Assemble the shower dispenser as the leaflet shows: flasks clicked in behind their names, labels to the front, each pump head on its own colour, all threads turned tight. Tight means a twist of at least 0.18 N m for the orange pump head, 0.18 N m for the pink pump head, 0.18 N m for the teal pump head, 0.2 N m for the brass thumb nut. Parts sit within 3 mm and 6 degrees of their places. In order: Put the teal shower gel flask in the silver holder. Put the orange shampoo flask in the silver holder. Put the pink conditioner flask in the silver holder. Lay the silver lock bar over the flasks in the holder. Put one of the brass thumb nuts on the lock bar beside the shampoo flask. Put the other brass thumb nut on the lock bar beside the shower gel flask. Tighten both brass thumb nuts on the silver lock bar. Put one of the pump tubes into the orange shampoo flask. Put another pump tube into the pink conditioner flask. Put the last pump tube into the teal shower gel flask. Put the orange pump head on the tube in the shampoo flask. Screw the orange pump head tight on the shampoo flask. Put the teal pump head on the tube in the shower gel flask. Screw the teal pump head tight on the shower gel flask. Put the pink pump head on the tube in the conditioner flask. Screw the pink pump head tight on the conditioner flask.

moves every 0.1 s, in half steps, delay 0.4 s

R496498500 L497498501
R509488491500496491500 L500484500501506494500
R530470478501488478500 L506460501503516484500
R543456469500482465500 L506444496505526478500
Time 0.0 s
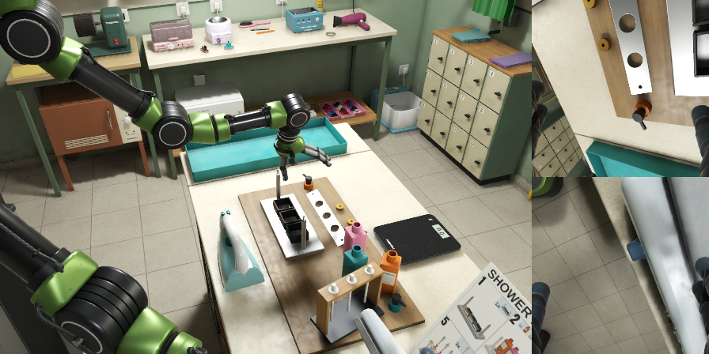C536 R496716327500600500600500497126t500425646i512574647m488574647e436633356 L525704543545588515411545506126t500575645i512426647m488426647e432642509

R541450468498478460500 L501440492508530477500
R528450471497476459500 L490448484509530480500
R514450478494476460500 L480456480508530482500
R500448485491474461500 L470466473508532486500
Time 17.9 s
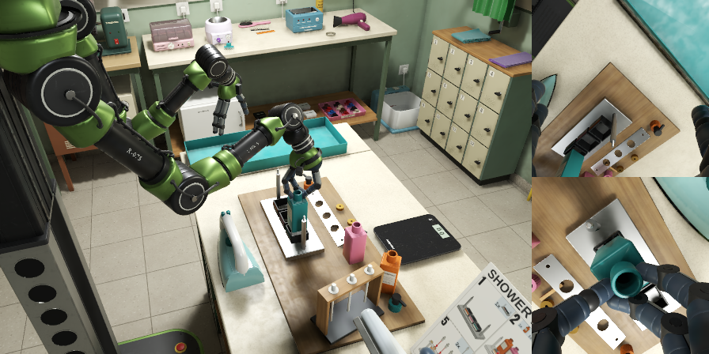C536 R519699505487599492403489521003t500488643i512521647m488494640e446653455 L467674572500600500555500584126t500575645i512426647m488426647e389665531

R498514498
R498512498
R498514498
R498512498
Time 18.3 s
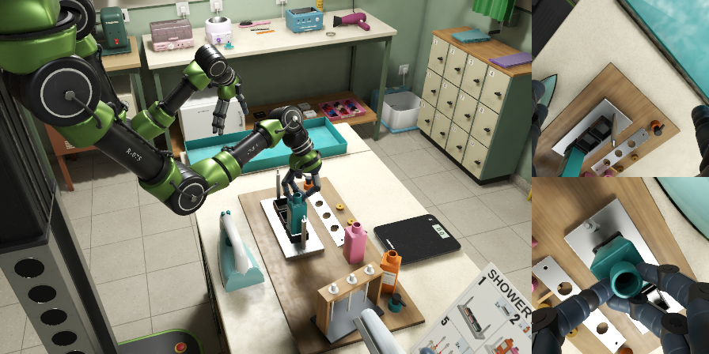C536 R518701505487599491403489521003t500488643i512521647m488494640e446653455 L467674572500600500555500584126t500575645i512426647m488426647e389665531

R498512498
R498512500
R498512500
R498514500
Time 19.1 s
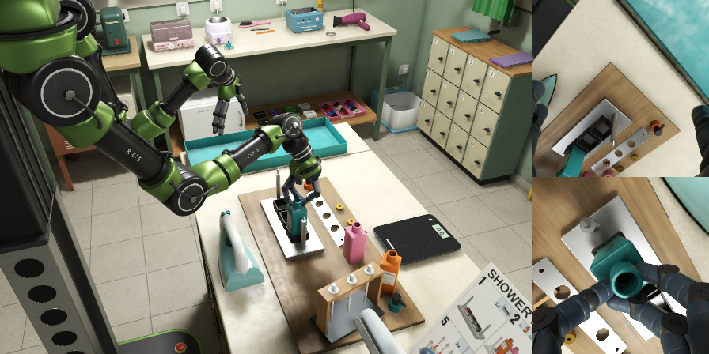C536 R518706505487599491403489521003t500488643i512521647m488494640e445653454 L467674572500600500555500584126t500575645i512426647m488426647e389665531

R497518497
R497522495
R495526495
R495526495t500525486i500471488
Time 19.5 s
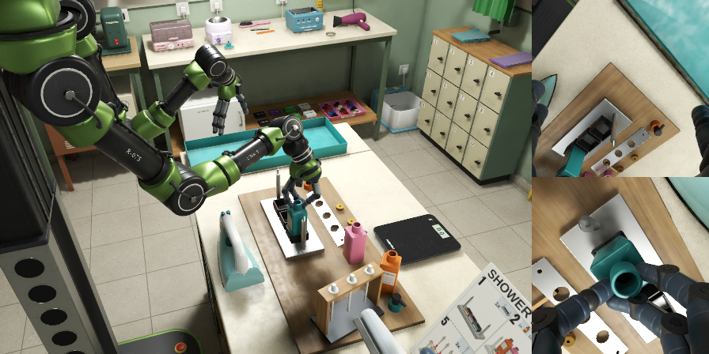C536 R519708505487599492403489521003t500488643i512521647m488494640e445653454 L467674572500600500555500584126t500575645i512426647m488426647e389665531

hold
hold
hold
R500500500500500500500
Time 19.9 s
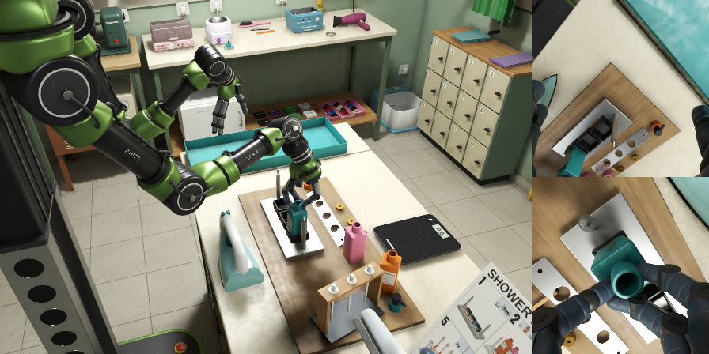C536 R519708505488599492403490521002t500489642i512522647m488494640e446653455 L467674572500600500555500584126t500575645i512426647m488426647e389665531

Rt500521489i500468488m500493496
hold
hold
hold
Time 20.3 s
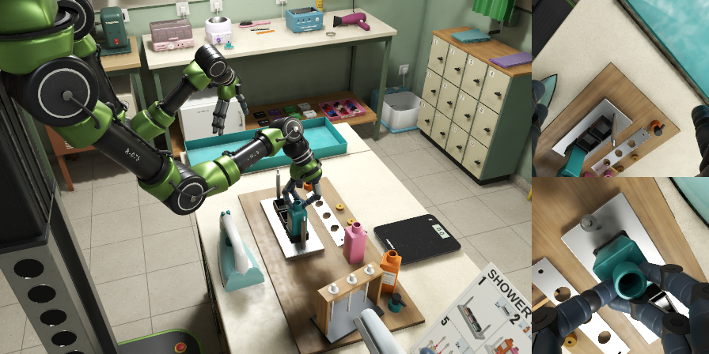C536 R519709505488599492403490521002t500490641i512524647m488495639e446653455 L467674571500600500555500584126t500575645i512426647m488426647e390665531

hold
R498498498500500500500
hold
hold
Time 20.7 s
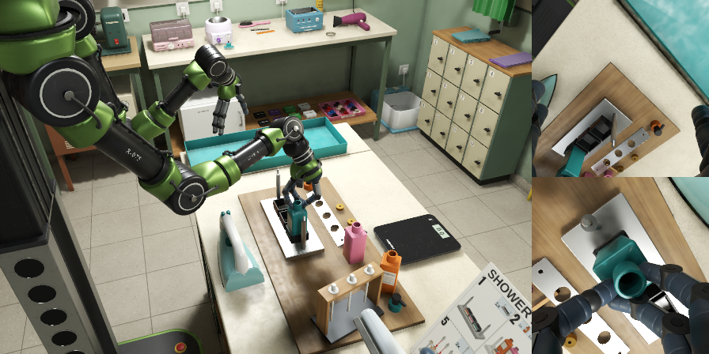C536 R519708505487599491403489521002t500490641i512524647m488495640e446653455 L467674572500600500555500584126t500575645i512426647m488426647e390665531

hold
hold
hold
hold
Rt500521488
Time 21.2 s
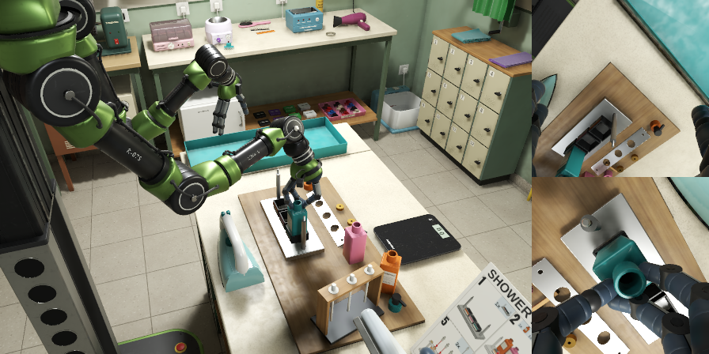C536 R519708505487599491403489521002t500490642i512524647m488495640e446653455 L467674572500600500555500584126t500575645i512426647m488426647e390665531

Rt500516491i500475492m500495497
Rt500505497i500491498m500499499
Rt500498500i500501500m500502500
Rt500496500i500502500m500504500
Rt500496500i500503499m500505500
Rt500495500i500503499m500506501
Rt500485502i500509499m500526505
Rt500482504m500530507
Rt500484504i500503500m500534506
Rt500495502i500497500m500523503
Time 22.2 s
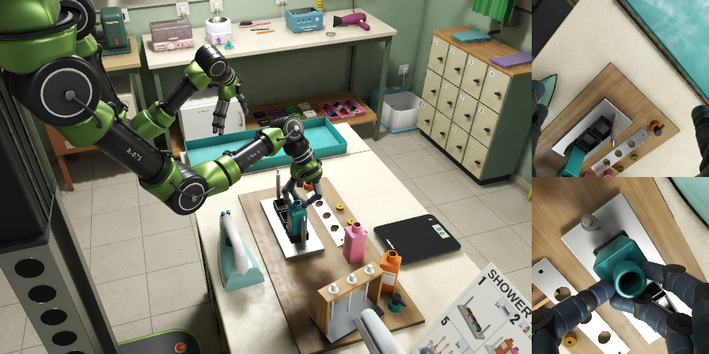C536 R519708505487599491403489521009t500486641i512527647m488498639e446653455 L467674572500600500555500584126t500575645i512426647m488426647e389665531

R498494498i500494500m500505501
R498474500t500503500i500495500m500495500
R500448498500500498500
R510420490502498498500
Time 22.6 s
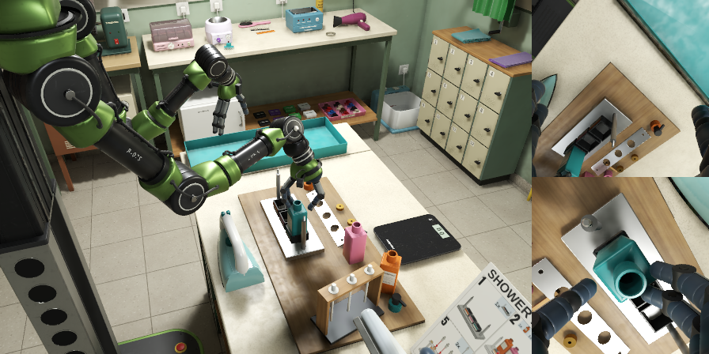C536 R519708505487599491403489521046t500468645i512534647m488530646e446653455 L467674572500600500555500584126t500575645i512426647m488426647e389665531

R526404475
R552420452502494498500
R575450433502492498500
R590486420504490499500
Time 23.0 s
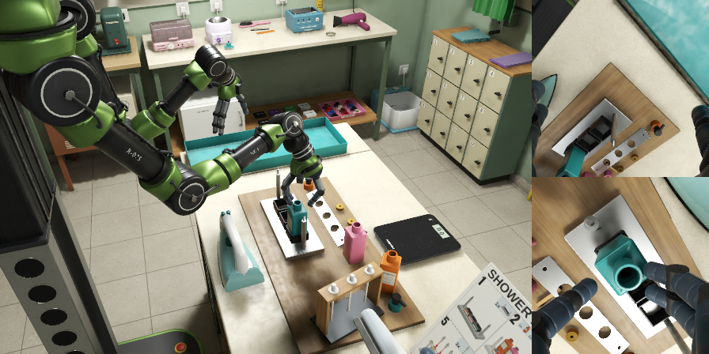C536 R519703505488599492403490521041t500471646i512529647m488529647e446653455 L467674572500600500555500584126t500575645i512426647m488426647e389665531

R595510415504490499500
R596524413504490499500
R596528413505490497500
R597528416505488497500
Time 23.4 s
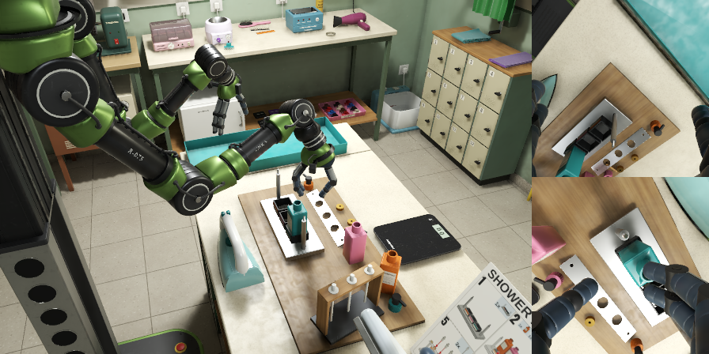C536 R529692498489599493402490518040t500471646i512529647m488528647e450652453 L467674572500600500555500584126t500575645i512426647m488426647e389665531

R597530416505488497500
R597528416505490497500
R595530415505490495500
R595528415505490495500
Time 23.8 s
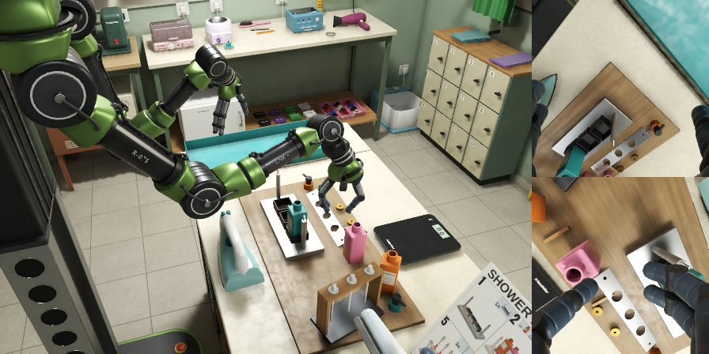C536 R545695483489599495401490512040t500471646i512528647m488528647e457649448 L467674572500600500555500584126t500575645i512426647m488426647e389665531

R593528419505490495500
R580522430503492497500
R560518444503494497500
R535508465
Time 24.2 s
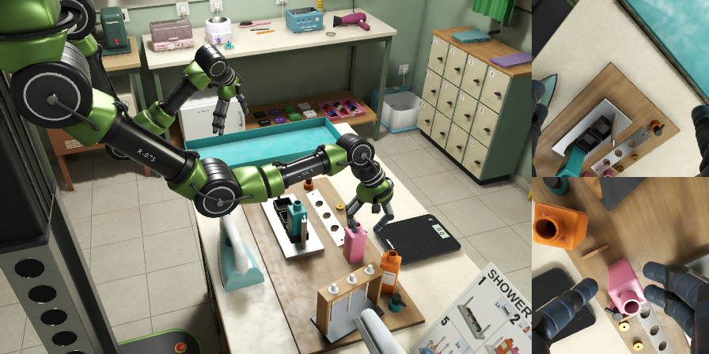C536 R562701469490599497401491505040t500471646i512528647m488528647e467644443 L467674572500600500555500584126t500575645i512426647m488426647e389665531

R514502483
R501498494500498498500
hold
hold
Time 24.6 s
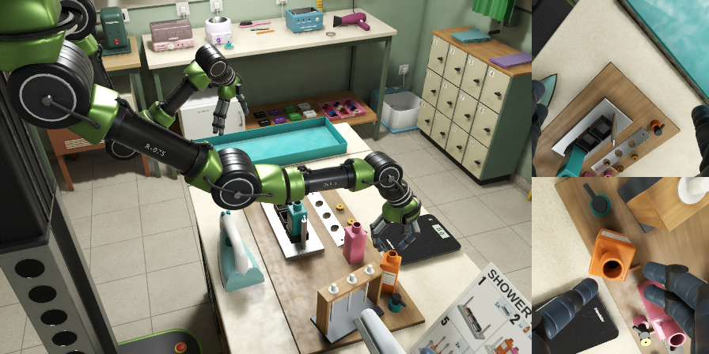C536 R575705458491600498400491500040t500471646i512528647m488528647e478635439 L467674571500600500555500584126t500575645i512426647m488426647e389665531

L498500500
R498508502
R498522502
R497534503
